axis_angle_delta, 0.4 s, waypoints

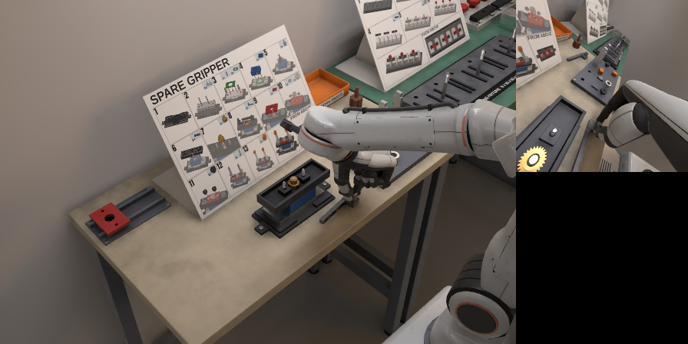R 424 -47 38, 1 0 -100, 4 -100 0, 0, tips 20 52 176, 23 78 178, 9 62 97, -14 57 87, -30 56 78. Base. Camera -169 690 942, 58 -46 -67, -65 -76 -4

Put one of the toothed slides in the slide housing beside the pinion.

position: 0.0 0.0 0.2; rotation: 0.97 -0.22 0.11 0.1; thumb: 0.4 2.4 -0.9; index: 0.4 -2.4 -1.0; middle: 0.0 0.0 -0.6; ring: -0.1 0.2 -0.6; little: -0.1 0.2 -0.5
base: 0.0 0.0 0.0
